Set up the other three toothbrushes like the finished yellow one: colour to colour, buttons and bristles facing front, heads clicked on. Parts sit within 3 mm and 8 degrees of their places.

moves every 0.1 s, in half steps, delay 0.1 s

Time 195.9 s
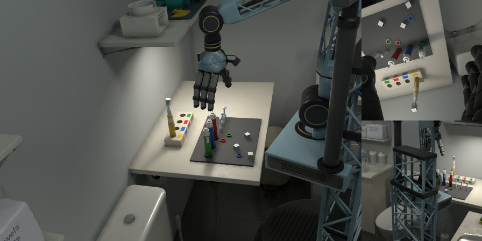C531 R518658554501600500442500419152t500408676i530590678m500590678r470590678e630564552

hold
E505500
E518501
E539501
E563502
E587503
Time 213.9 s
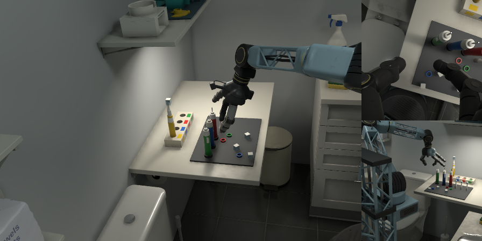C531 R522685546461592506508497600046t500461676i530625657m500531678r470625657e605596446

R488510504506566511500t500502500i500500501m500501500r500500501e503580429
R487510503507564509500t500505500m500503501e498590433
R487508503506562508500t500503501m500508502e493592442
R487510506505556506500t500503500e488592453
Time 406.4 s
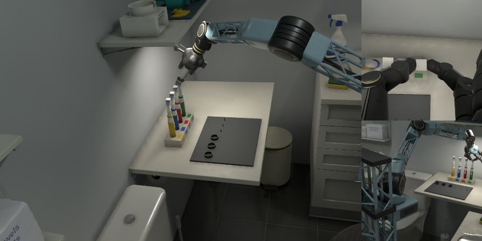C531 R481680637446582519529496596015t500479675i530604673m500517677r470606671e578602527

R502504506482498504500
R503504508485498504500i500503498m500492498r500495502
Rr500495502
R499498496
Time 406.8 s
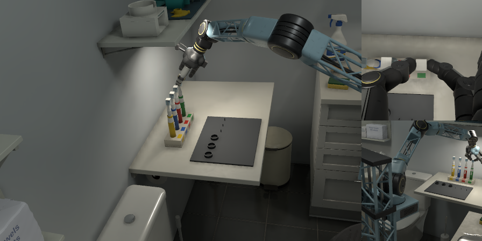C531 R481680638444582512528505596015t500479675i530605672m500517678r470599674e579602532

hold
hold
hold
hold
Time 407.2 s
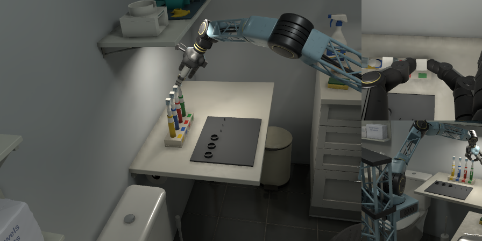C531 R481680637444582512527505596015t500479675i530605672m500517678r470595676e579602533

Rt500502499i500502499m500496498
Rt500499500i500501500m500499500
Rm500501500
Rt500499500
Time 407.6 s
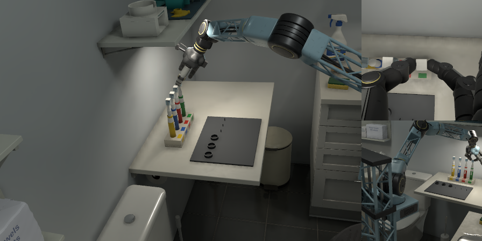C531 R481680637444582512527505596016t500479675i530606672m500518678r470595676e579602533

Rt500499500m500501500
Rt500498500i500501499m500502500r500502499
Rt500497500i500502499m500504500
Ri500503498r500504498
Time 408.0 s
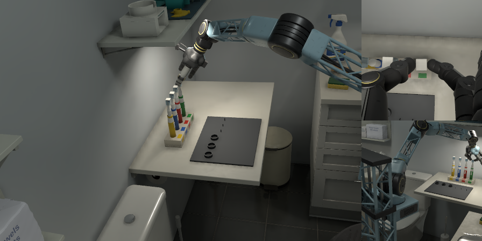C531 R481680637444582512527505596019t500477675i530604673m500519678r470595676e579602533

Ri500512492r500514493
Ri500516488r500520488
Ri500514490r500519488
Ri500507495r500515489
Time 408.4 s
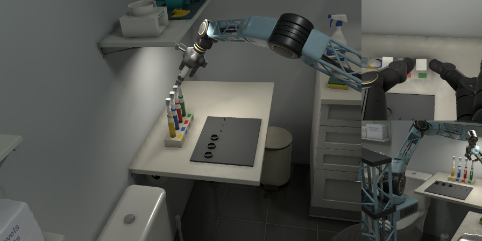C531 R481680637444582512527505596024t500475676i530611668m500523678r470607670e579602533

Ri500505496r500510492
Ri500505496
Ri500507494r500504497
Ri500506494
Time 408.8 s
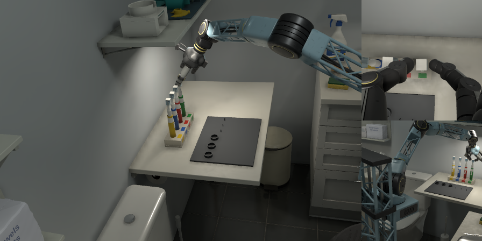C531 R481680637444582512527505596025t500475676i530618663m500523678r470622659e579602533

hold
hold
R509488498i500505496e502494493
R522470493i500505496e510480484
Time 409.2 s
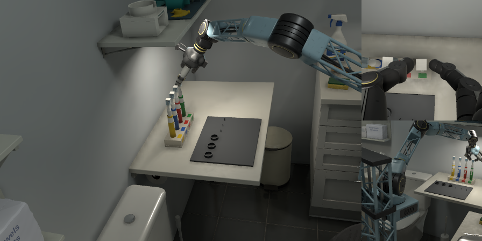C531 R481680637444582512527505596025t500475676i530620661m500523678r470625657e579602533

R530458489e517470479
R530460484i500503497
R532474472504500502500
R536490449508502504500
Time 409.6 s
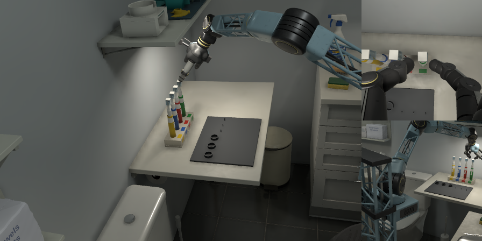C531 R486673635444582512527505596025t500475676i530624658m500523678r470625657e582597529

R541498429511502507500t500496500m500504499e536446416
R543502423513502507500t500492500m500508499e542446411
R539504436511502504500t500489500m500511500e538454429
R528502452507500502500t500488500m500512500e530468454
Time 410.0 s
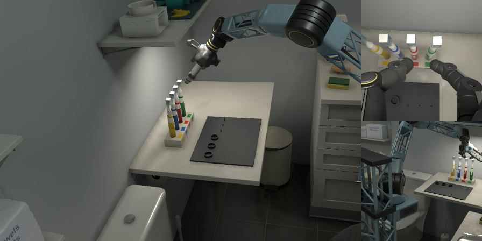C531 R494672623440578518528499596030t500472676i530625657m500526678r470625657e589586513

R516504475t500488500m500512500
R505504491t500488500m500512500
Rt500490500m500509500
Rm500506500
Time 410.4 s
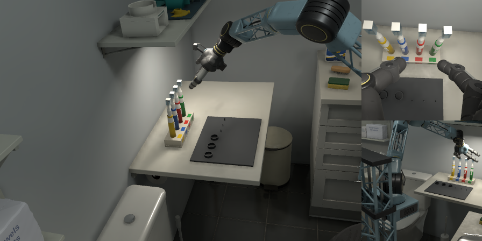C531 R498673616439576521528497596057t500459676i530625657m500540678r470625657e594581507

hold
Rt500501500m500499500
R498500507t500505500m500495500
R492504516t500509500m500492500
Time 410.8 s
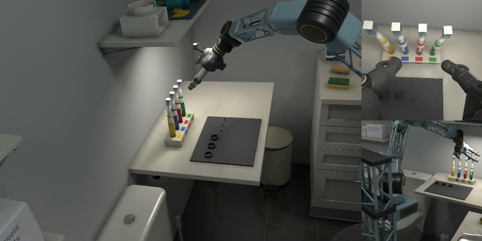C531 R498673616439576521528497596068t500454676i530625657m500545678r470625657e593581507

R485508530500500497500t500511500m500489500
R478510540498500494500t500512500m500488500
R474510548497500492500t500512500m500488500
R475510553498498491500t500512500m500489500e462546543
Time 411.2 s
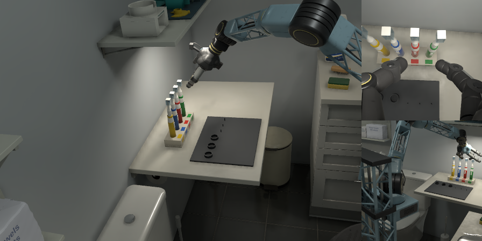C531 R494674623441578520528497596045t500465676i530625657m500533678r470625657e590585512

R477510549499498493500t500503499i500499501m500496499r500499501
R480510539499500496500t500501500i500500501m500500501r500500499
R485508530499500498500t500501500m500498500
R490504520t500501500m500499500r500500499
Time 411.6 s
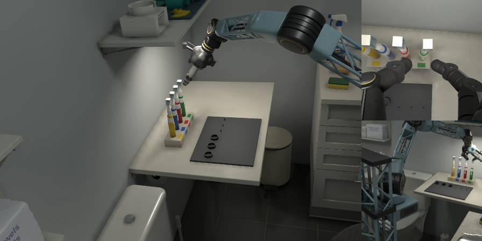C531 R490677632445582519527496596032t500471675i530625657m500527678r470623658e583594520

R494502512500500500500t500504499i500497502m500493498r500500499
Rt500501500i500500499m500498500r500504496
Rm500499500
Rt500502500i500503497m500497500r500505496
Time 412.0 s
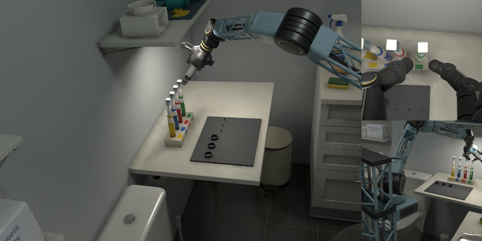C531 R489677634445582518527497596026t500473675i530620661m500523677r470618663e582596523

R500500500t500501501i500505495m500500501r500506495
R492504503t500501500m500499500
R482508506i500505496m500502501
R473512511t500501500m500501500
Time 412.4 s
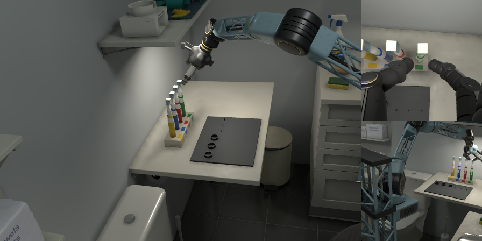C531 R488678635445582518527497596025t500474676i530619662m500522678r470624658e581596524

R470512511r500501499
R472512510i500504496e483528511
R478508507
R485506504
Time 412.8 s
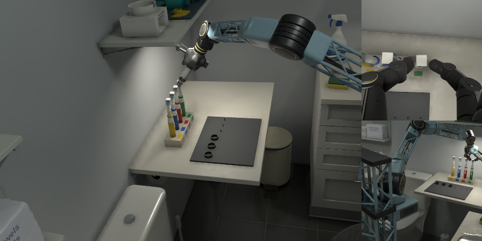C531 R482680637446582518527497596025t500475676i530622659m500523678r470624658e578601527

Ri500504496
Ri500503497
Rm500499500
Rt500504500m500496500
Ri500504496m500495500
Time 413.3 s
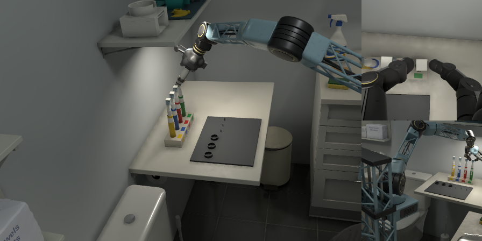C531 R481681637445582518527497596024t500475676i530620661m500523678r470623658e577603528

Rt500504500m500495500
Rt500504500m500496500
Rt500502499i500504497m500496498r500500499
Rt500505498i500500499m500492496r500497503
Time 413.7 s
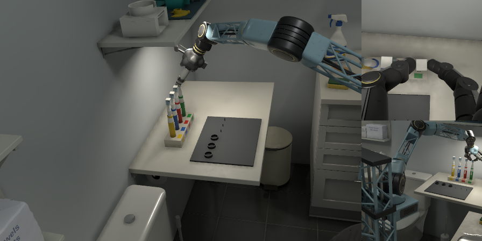C531 R481680637445582518527497596017t500479676i530620661m500519678r470623658e577603527

R501498502i500495504m500491496r500492506
R501494502t500505498i500492506r500492507
R500494500i500492506m500492498r500492506
Ri500492506r500492505
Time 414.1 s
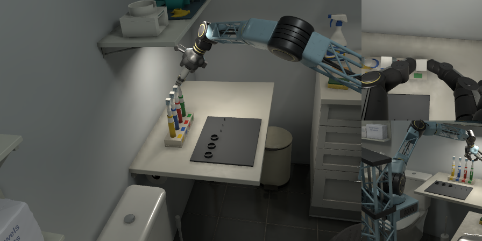C531 R481680637445582518527497596015t500479675i530616664m500517677r470615665e578603528

Ri500492505r500492505
Ri500492505r500492505
Ri500492505r500492505
R501502502496502501500i500492505r500492504
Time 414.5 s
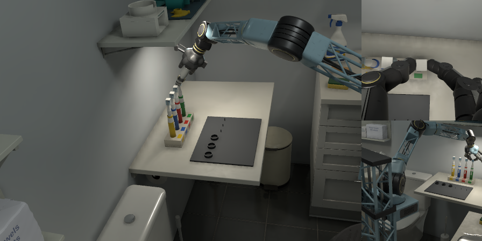C531 R481680637445582518527497596015t500479675i530606671m500517678r470606671e578603528

R502504503487508503500
R501504504488508504500
Rr500496502
R500498500498500501500
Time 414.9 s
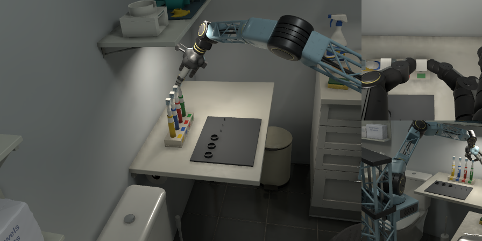C531 R481681638444582516531503595015t500479675i530600675m500517678r470598675e578603530

hold
hold
hold
R501500502
hold
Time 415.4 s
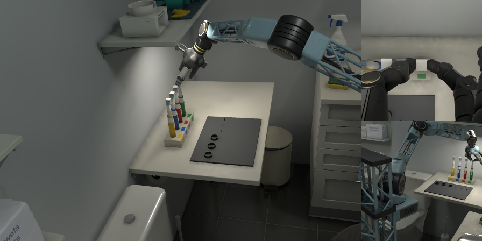C531 R481680638444582515531504595015t500479675i530599675m500517678r470595676e578603530

hold
hold
R500500497
hold
hold
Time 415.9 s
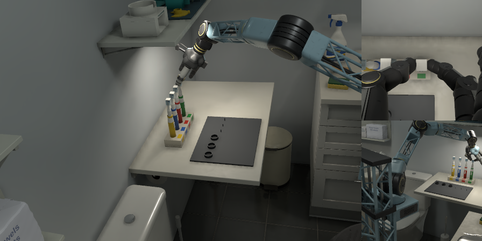C531 R481680638444582515531504595015t500479675i530599675m500517678r470595676e578603530

hold
Rt500504499m500494498r500499500
Rt500501500m500498500r500499500
Rt500499500m500501500r500501500
Rr500501500
Rt500499500
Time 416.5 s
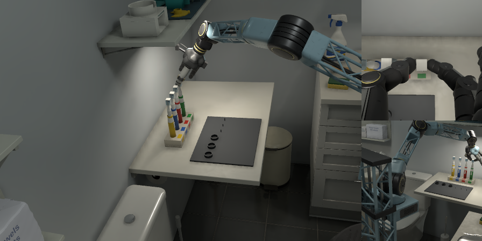C531 R481680638444582515531504595016t500479675i530599675m500518678r470595676e578603530

Rt500499500m500501500
Rt500497500m500502500
Rm500503500
Ri500505497r500505497
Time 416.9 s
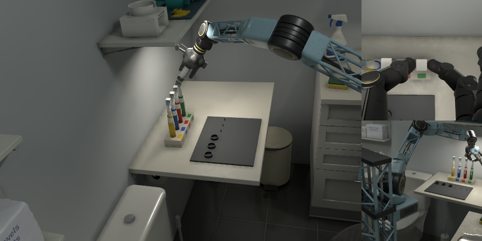C531 R481680638444582515531504595019t500477675i530599675m500520678r470596676e578603530

Rt500499500i500514491m500502500r500516491
Ri500515491r500521487
Ri500515490m500501500r500521486
Ri500513490r500514489
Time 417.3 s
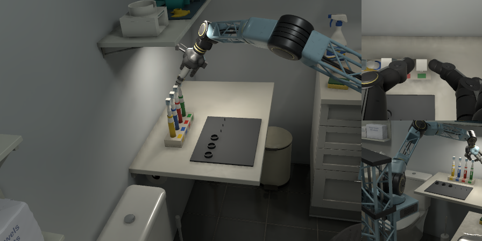C531 R481680638444582515531504595023t500475675i530610669m500522678r470608669e578603530

Rr500509493
Rr500505496
Ri500505496
Rr500501499
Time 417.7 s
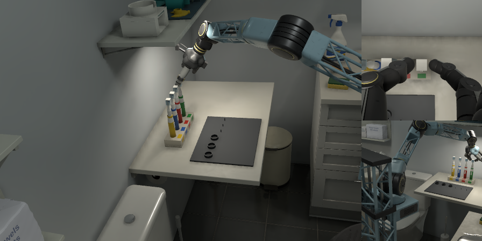C531 R481680638444582515531504595024t500475675i530620661m500523678r470624658e578603530

Ri500504496
R502496499
R512484496
R522468493
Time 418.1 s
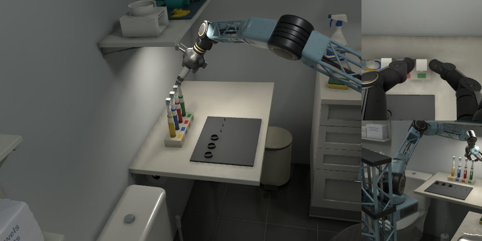C531 R481680637444582515531504595024t500475675i530624658m500523678r470624657e578602530

R527466486
R527472479501500502500e515472470
R532484457505498503500
R542490437509498505500t500498500m500502500
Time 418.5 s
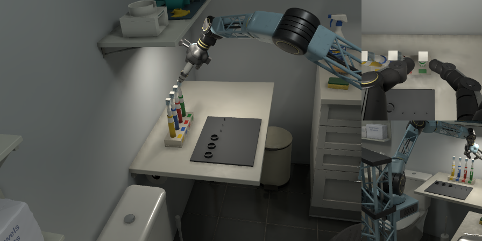C531 R486674635444581515531504595024t500475675i530625657m500523678r470624657e581597526

R549494426512498506500t500494500m500505500e544440420
R547498430511498504500t500491500m500509500e544448427
R535502444507498502500t500489500m500511500e535462447
R523500461t500488500m500512500
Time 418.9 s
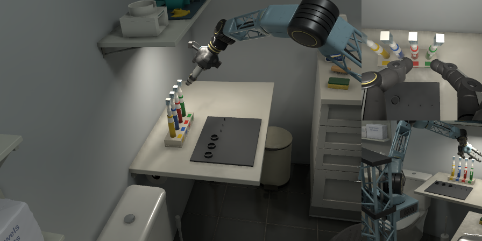C531 R495673621440577521529498596032t500471676i530625657m500527678r470625657e590585511

R511500481500500500500t500488500m500512500
Rt500487500m500512500
hold
Rt500494500
